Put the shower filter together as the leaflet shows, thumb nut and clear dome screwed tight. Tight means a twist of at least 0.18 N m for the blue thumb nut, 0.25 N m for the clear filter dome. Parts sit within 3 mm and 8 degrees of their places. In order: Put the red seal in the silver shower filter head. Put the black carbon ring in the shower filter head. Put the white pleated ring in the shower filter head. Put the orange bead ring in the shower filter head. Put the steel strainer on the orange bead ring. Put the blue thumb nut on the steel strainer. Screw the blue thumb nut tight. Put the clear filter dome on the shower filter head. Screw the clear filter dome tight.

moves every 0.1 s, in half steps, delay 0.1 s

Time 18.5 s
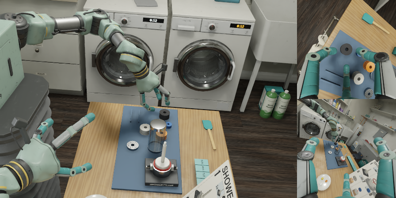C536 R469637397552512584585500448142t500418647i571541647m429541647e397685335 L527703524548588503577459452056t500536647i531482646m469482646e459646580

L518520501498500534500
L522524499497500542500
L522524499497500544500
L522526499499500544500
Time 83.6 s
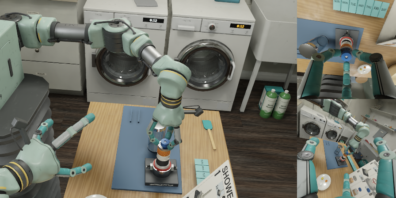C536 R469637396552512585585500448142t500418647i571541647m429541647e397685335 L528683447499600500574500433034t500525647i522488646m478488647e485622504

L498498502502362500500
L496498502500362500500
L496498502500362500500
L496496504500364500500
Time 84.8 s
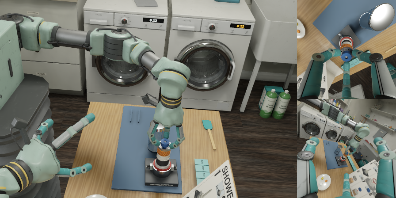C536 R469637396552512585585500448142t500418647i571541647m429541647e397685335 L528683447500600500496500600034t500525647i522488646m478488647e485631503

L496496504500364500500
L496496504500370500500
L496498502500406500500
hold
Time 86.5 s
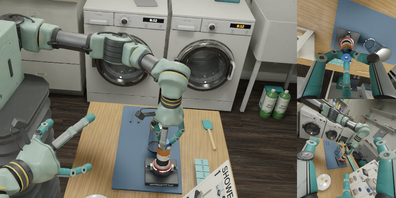C536 R469637396552512585585500448142t500418647i571541647m429541647e397685335 L528683447499600500439499579022t500518646i516490646m482490646e485633503

L498496504498632498500
L498496504498636500500
L498496502500638500500t500493497i490507495m511505495e497486492
L498496502500638500500t500492496i488508494m512506494
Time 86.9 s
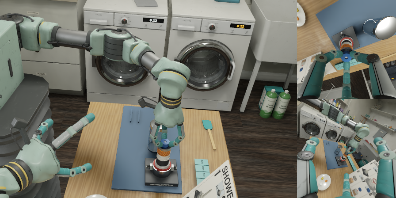C536 R469637397552512585585500448142t500418647i571541647m429541647e397685335 L528683447500600500511500599022t500518646i516490646m482490646e485630503

L496496502500638498500t500491496i487509493m514506494
L496496502500636500500
L496496502500636500500
L496496502500636500500
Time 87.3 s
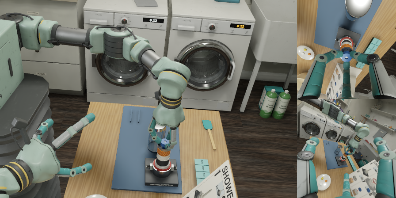C536 R469637396552512584585500448142t500418647i571541647m429541647e397685335 L528683447500600500578500563022t500518646i516490646m483490646e485627503

L496496502498638500500
L496496504498638500500
L496496504498638500500
L496496502500636500500
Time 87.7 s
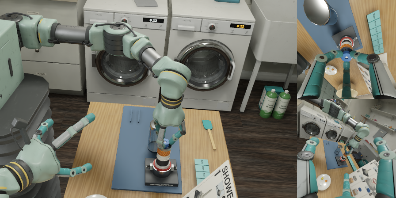C536 R469637396552512585585500448142t500418647i571541647m429541647e397685335 L528683447499600500599501489022t500518646i516491646m483490646e485624503

L496496502500636498500e497492492
L496496502500638498500
L496496504498638500500
L496496504500638500500
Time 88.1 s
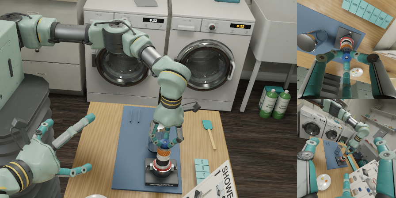C536 R469637396552512585585500448142t500418647i571541647m429541647e397686335 L528683447500600500563500422022t500519646i516491646m483490646e485622503

L496496502500636500500
L496496502500638500500
L496496502498638500500
L496496504498638500500
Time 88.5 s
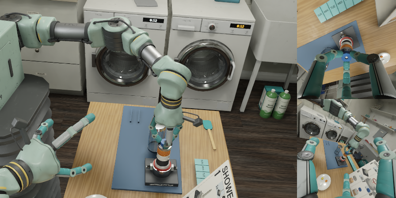C536 R469637396552512585585500448142t500418647i571541647m429541647e397685335 L528683447500600500489500401022t500518646i516491646m483490646e485620503

L496496504498636500500
L496496504500636498500
L496496504500630498500
L496496504500594500500
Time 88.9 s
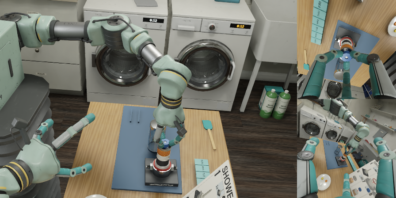C536 R469637396552512585585500448142t500418647i571541647m429541647e397685335 L528683447500600500423500436022t500518646i516491646m483490646e484618503

L496496504500552500500
Lt500492497i489507495m511505495
Lt500494497i491506496m509504496
hold
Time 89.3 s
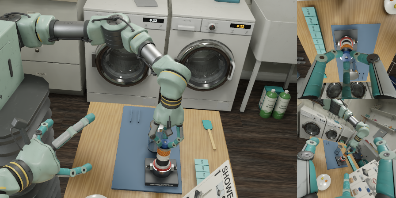C536 R469637396552512584585500448142t500418647i571541647m429541647e397685335 L528683447500600500411500455022t500519646i517491646m483490646e484618503

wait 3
L496494504
hold
hold
Lt500496499i495503498m504502498
Lt500499500i499500500m501500500
Lt500501500i501499500m499499500
Lt500503500i502499500m498499500
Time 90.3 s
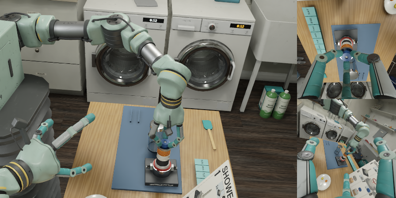C536 R469637396552512585585500448142t500418647i571541647m429541647e397685335 L528683447500600500411500455025t500520647i518490647m482490647e484618503

Lt500504499i503498499m497498499
hold
Lt500501500i502499500m498499500
Lt500501500i502499500
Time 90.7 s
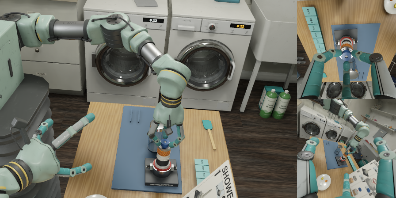C536 R469637397552512585585500448142t500418647i571541647m429541647e397685335 L528683447500600500411500455031t500524646i521489646m479488646e484617503

L496498502500478500500t500501501e502516494
L496498502500436500500i501499500
L496498504500396500500m499500500
L498498504500372500500
L498498504500366500500
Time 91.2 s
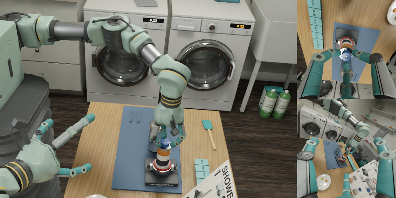C536 R469637396552512584585500448142t500418647i571541647m429541647e397685335 L528683447500600500433500426033t500525647i522488646m479488646e485620503

L498498502500364500500
L496498502500362500500
L496496502500362500500
L496496502500362500500
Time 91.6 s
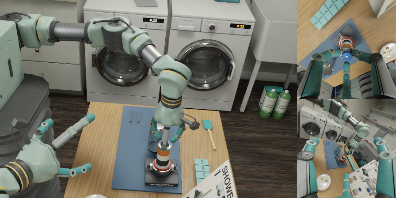C536 R469637396552512585585500448142t500418647i571541647m429541647e397685335 L528683447500600500505500400034t500525647i522488646m478488646e485621503

L496498504500364500500
L496498504500364500500
L496498504500364500500
L498496502500362500500
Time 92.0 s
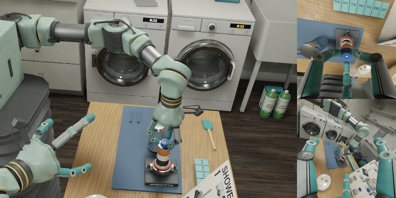C536 R469637396552512585585500448142t500418647i571541647m429541647e397685335 L528683447499600500574500432034t500525647i522488646m478488646e485622504

L496496502500362500500e501520492
L496498502500362500500
L496498502500364500500
L498498504500364500500
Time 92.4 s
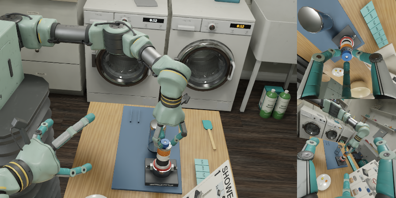C536 R469637396552512585585500448142t500418647i571541647m429541647e397686335 L528683447500600500600500504034t500525647i522488646m478488646e485625504

L498496504500364500500
L496498504500362500500
L496496502500362500500
L496498502500362502500e499526488
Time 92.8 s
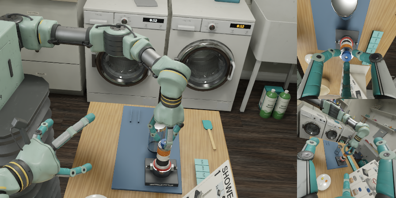C536 R469637396552512585585500448142t500418647i571541647m429541647e397686335 L528683447500600500568500573034t500525647i522488646m478488646e485627504

L498498502500364502500
L496498502500364502500
L498496502500364500500
L496498502500362500500
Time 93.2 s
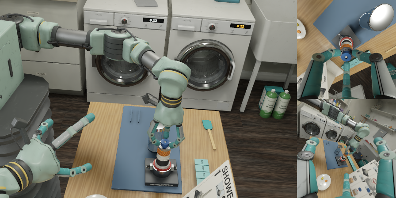C536 R469637396552512584585500448142t500418647i571541647m429541647e397685335 L528683447499600500496500600034t500525647i522488646m478488646e485631503

L496498502500362500500
L496498504500386500500
L496498504500428500500
hold
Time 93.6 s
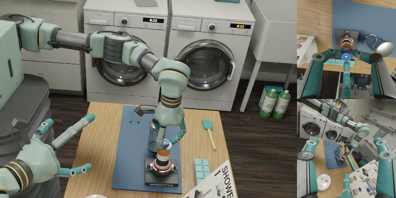C536 R469637396552512585585500448142t500418647i571541647m429541647e397685335 L528683447500600500431500572034t500525647i522488646m478488646e485634503

L498496502
Lt500495500i496502500m507503500
Lm508504500
Lt500494500i496502500m504502500
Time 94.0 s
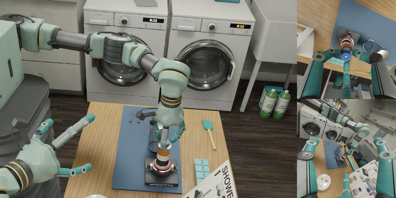C536 R469637396552512585585500448142t500418647i571541647m429541647e397685335 L528683447500600500425500566030t500522647i520489647m481489646e485634503

Lt500495500i496502500m504502500
Lt500499500i498501500m499500500
Lt500491496i489506495m512507495
Lt500484492i481511489m520512488
Lt500484492i481511489m521512488
L496498504500524500500m519511488
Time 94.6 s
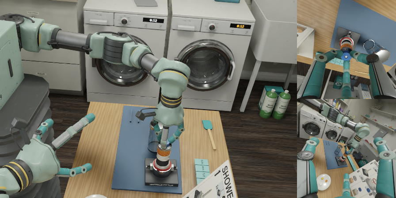C536 R469637396552512585585500448142t500418647i571541647m429541647e397685335 L528683447500600500425500566021t500518647i517491646m484491646e485634503

L496496504500568500500m520511488
L496496502500610500500t500485492i481510489
L496496502500634500500
L496496502500642500500
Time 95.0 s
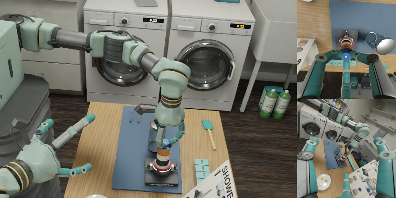C536 R469637396552512585585500448142t500418647i571541647m429541647e397685335 L528683447500600500466500594021t500518646i516490646m484491646e485631503

L496496502500646500500t500482491i479513487m524513485
L496496502498646500500t500480489i476515484m527514482
L496496502498646500500t500478488i474516482m529515480e498490496
L496496504498646500500
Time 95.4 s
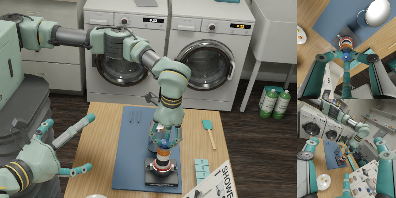C536 R469637396552512585585500448142t500418647i571541647m429541647e397685335 L529683447499600500546500589020t500518646i516490646m484492646e485628503

L496496504500646498500
L494496504500646498500
L494496504500644498500
L494496504500644500500
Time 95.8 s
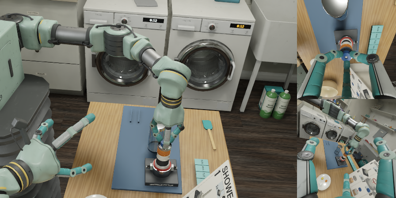C536 R469637396552512584585500448142t500418647i571541647m429541647e397685335 L529683447500600500597500526020t500518646i516491646m484492646e485625504

L496496504500646500500
L496496504500646500500
L494496504500646500500
L494496504500646500500
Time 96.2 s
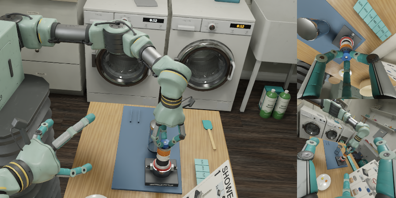C536 R469637396552512584585500448142t500418647i571541647m429541647e397685335 L529683447500600500584500446020t500518646i516491646m484492646e485622503

L496496504500646500500
L496496504500644500500
L496496506498644500500e499496490
L496496506498646498500m530513480
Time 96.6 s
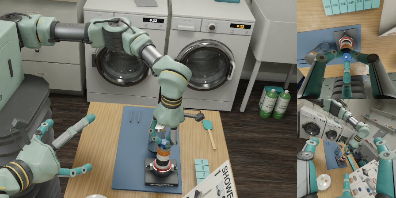C536 R469637396552512585585500448142t500418647i571541647m429541647e397685335 L528683447499600500517500401020t500518646i515490646m483493646e485620503

L496496506498646498500
L496496506500632498500i477518483m531510480
L496496506500606500500
L496496504500582500500t499478488i478520482m532509480
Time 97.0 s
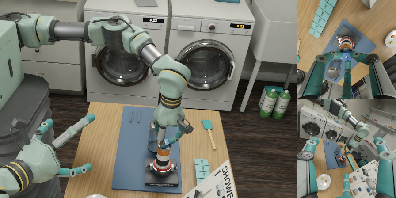C536 R469637396552512584585500448142t500418647i571541647m429541647e397685335 L528683447500600500444500417020t500517646i514488646m483495646e484619503

L498496504500568500500
L498496504500562498500t499479488i478522482m532507480
L498496504500562498500
L498496504500550500500t499479488i480523482m533505480
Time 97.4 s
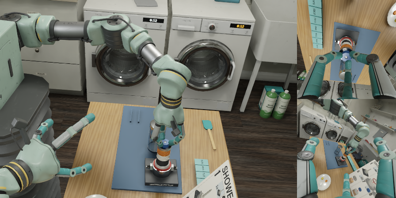C536 R469637396552512585585500448142t500418647i571541647m429541647e397685335 L528683447500600500418500443020t500517646i513487645m483496646e484618503

L498496504500532500500t499479488i480524482m534504480
hold
Lt499479488i481526482m534502480
Lt499479488m535501480
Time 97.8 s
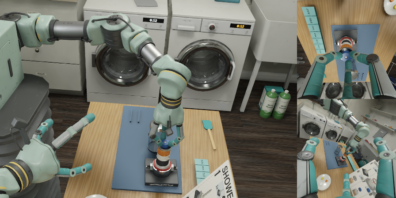C536 R469637396552512585585500448142t500418647i571541647m429541647e397685335 L528683447499600500411499454019t500517646i513487645m483496646e484618503

Lt499479489i482527482
L498496504t499484492i483519487m528504485
Lt500494498i494507497m509502497
Lt500501500i500499500m499500500
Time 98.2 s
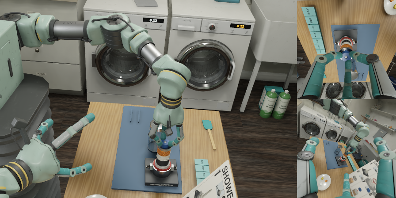C536 R469637396552512585585500448142t500418647i571541647m429541647e397685335 L528683447500600500411500454020t500518646i513487646m482497646e484618503

Lt500502500i502499500m498499500
L496496504500502500500t500503500i503499500m498497500
Lt500503500i504499500m498497500
Lt500506499i507499500m495492500
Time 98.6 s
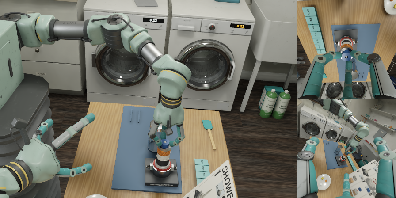C536 R469637396552512584585500448142t500418647i571541647m429541647e397685335 L528683447500600500411500455027t500521647i516485646m480495646e484618503

L496498502t500505500i506500501m496493501
Lt500504500i505501500m498494500
hold
Lt500505500i505499500m497496500
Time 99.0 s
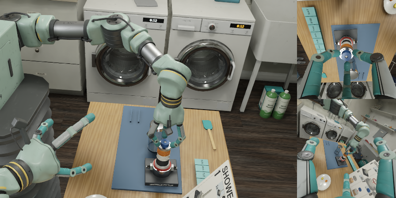C536 R469637396552512585585500448142t500418647i571541647m429541647e397685335 L528683447500600500411500455037t500526646i522486646m477488646e484618503

L496490504500498500500t500513500i512495500m490493500
L496482506500494498500t500517500i516492500m485491500
L493472514498478494500i513493500
L492468525495458490500
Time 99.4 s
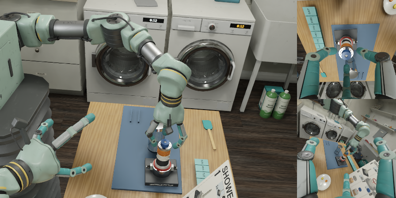C536 R469637396552512585585500448142t500418647i571541647m429541647e397685335 L528681448500600500412500452067t500542646i536479646m464480646e484616504

L486474539491430487500m497498500e506496570
L483484549487408483500
L482494557483390481500
L480498561477380481500
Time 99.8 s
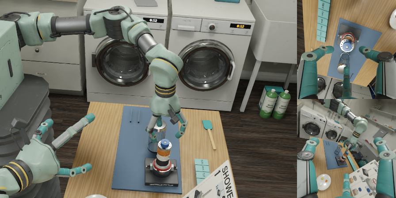C536 R469637397552512585585500448142t500418647i571541647m429541647e397686335 L526678454511599497443503418073t500544646i538478646m462478646e485616518

L478500564471376482500
L478502564467376482500e492538601
L478502564461376484500
L478504564457378485500
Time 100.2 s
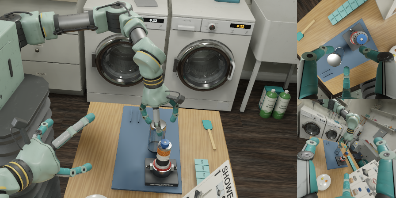C536 R469637396552512585585500448142t500418647i571541647m429541647e397686335 L524679464526596492509489401073t500544646i539478646m462478646e483620535

L480504563451378487500
L480508563447380489500
L482510559445388491500
L481512553449400491500
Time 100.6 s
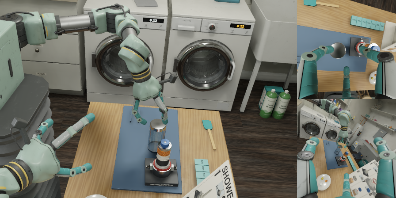C536 R469637397552512585585500448142t500418647i571541647m429541647e397686335 L521680474540591487566462435073t500544646i539478646m462478646e480630550

L487510541460424495500
L490506529472448496500
L493502516484472499500
L497500508492486499500
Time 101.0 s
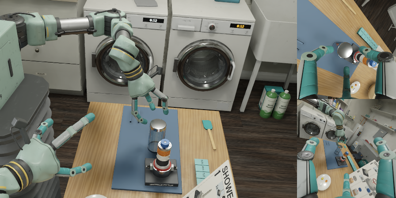C536 R469637397552512585585500448142t500418647i571541647m429541647e397686335 L519681480548587486582450471073t500544646i539478646m462478646e477636556

hold
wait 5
L498498500
hold
hold
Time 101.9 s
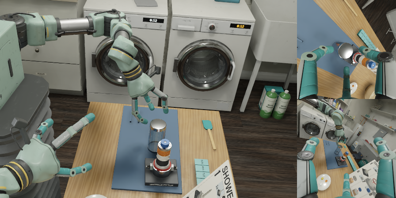C536 R469637397552512585585500448142t500418647i571541647m429541647e397686335 L519681480548587486582450474073t500544646i539478646m462478646e477637556

hold
L502502502500500506500
L504506500503500512500
L512514497506500524500
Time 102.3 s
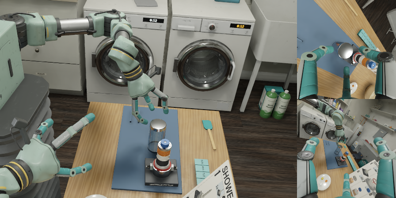C536 R469637397552512584585500448142t500418647i571541647m429541647e397686335 L520682480546588487584452474073t500544646i539478646m462478646e477637556

L516520495510500533500
L520524493513500539500
L518526493513500541500
L518528493513500543500
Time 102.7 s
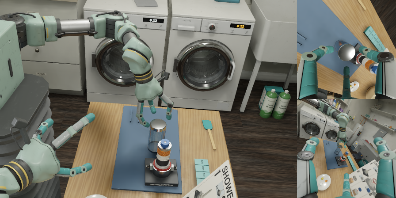C536 R469637397552512584585500448142t500418647i571541647m429541647e397686335 L522686479527596492592472471073t500544646i539478646m462478646e480635548

L516528493513500541500
L510528495510500537500
L506530498508500532500
L500528502505500520500
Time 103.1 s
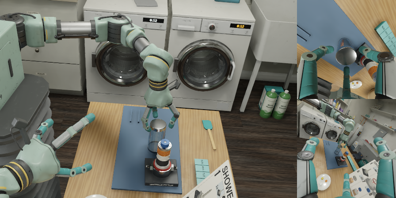C536 R469637396552512584585500448142t500418647i571541647m429541647e397686335 L524692478504600498595495470073t500544646i539478646m462478646e483634538

L498524502
L498514504
L498506502
L498500502500500500500
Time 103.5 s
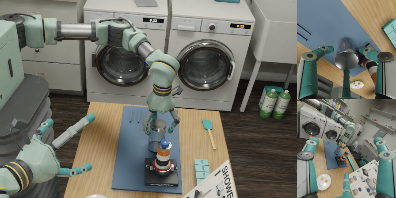C536 R469637397552512584585500448142t500418647i571541647m429541647e397686335 L524695478500600500595500470073t500544646i539478646m462478646e484635536

Lt500496500i497502500m504502500
Lt500488500i490506500m510506500
Lm510506500
Lt500488500i490506500m510506500
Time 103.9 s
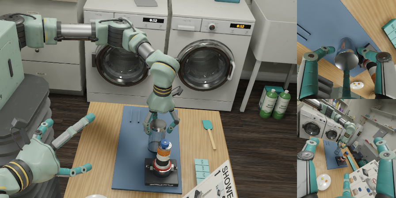C536 R469637396552512585585500448142t500418647i571541647m429541647e397686335 L524695478500600500595500470056t500535647i532482646m468482647e484636536

Lt500498500i490506500m501500500
Lt500493498i491505498m510506497
Lt500484494i481511492m521512491
Lt500477491i474515487m530517486
Li474515487m529516486
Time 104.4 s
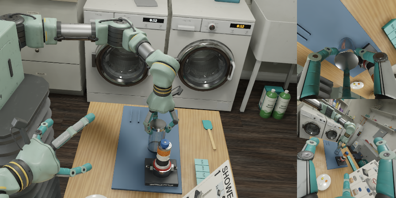C536 R469637397552512585585500448142t500418647i571541647m429541647e397686335 L524695478500600500595500470052t500533647i529483647m470483646e484636536

Lm528516487
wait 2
L498490502
L498482502500498500500
L498464502500486500500
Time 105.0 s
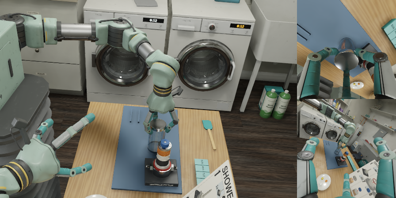C536 R469637396552512585585500448142t500418647i571541647m429541647e397686335 L524695478500600500596500470052t500533646i529483647m470483646e484635536

L496448502500470500500
L496428502500442500500
L496416502500416500500
L498408500500394500500e501470488
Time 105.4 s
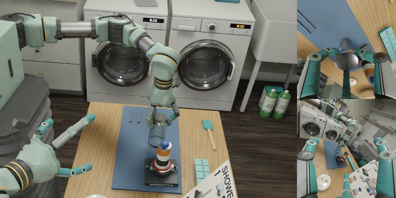C536 R469637396552512585585500448142t500418647i571541647m429541647e397686335 L524685478500600500600500497052t500533646i529483647m470483646e484630536

L500410494500382500500
L501414480500378500500
L502420466500376502500
L503428450500376502500
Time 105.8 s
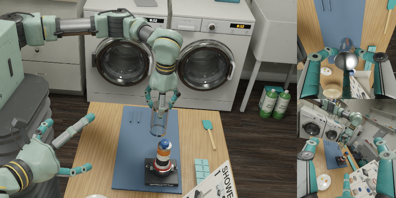C536 R469637397552512584585500448142t500418647i571541647m429541647e397685335 L525671475500600500579500561052t500533646i529483647m470483646e485625532

L504432440500374500500i474514487m527517487
L504436434500374500500
L506438431500374500500e495458416
L506446431500374500500e492456410
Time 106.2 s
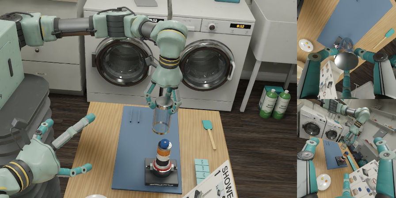C536 R469637396552512584585500448142t500418647i571541647m429541647e397685335 L526660464500600500519500598051t500533646i528483646m469483646e485619519

L505456430500376500500e488458407
L505472430500382498500e488474407
L506486433500396498500
L503496452500422498500
